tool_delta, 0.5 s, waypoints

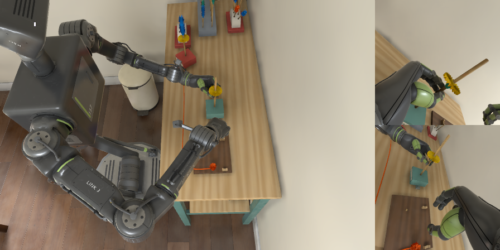R 28 892 438, 0 100 0, 49 0 87, 41, tips 15 19 124, 24 74 125, 6 74 125, -10 41 66, -21 39 59. L 44 928 659, 43 3 -90, -90 0 -43, 4, tips 15 -37 124, 24 -56 126, 6 -55 125, -10 -43 56, -22 -42 51. Base. Camera 1056, -7 87 48, 100 8 0

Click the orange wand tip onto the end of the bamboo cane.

R470434566500500510501t500500500i500500500m500500500r500500500l500500500 L500500500500500500497t501491498i499504499m500504498r500501500l500500500 B500500500
